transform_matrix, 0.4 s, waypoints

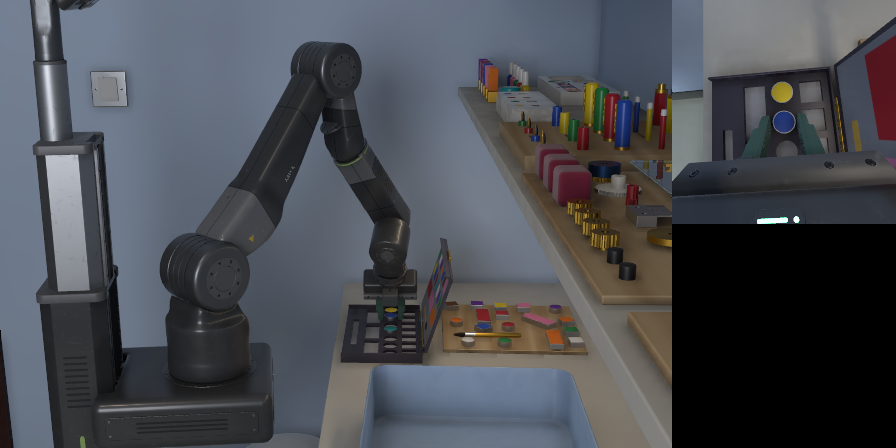R 429 350 27, 8 52 -85, 99 -14 0, 32. Base. Camera 182 -1568 731, 7 97 -25, 100 -7 -2
matrix: 0.118 0.990 0.075 0.429 0.842 -0.140 0.521 0.350 0.526 0.002 -0.850 0.027; gripper: 0.032
base: 0.000 0.000 0.000

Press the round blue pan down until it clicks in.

matrix: 0.117 0.990 0.076 0.429 0.842 -0.139 0.522 0.350 0.527 0.003 -0.850 0.037; gripper: 0.041
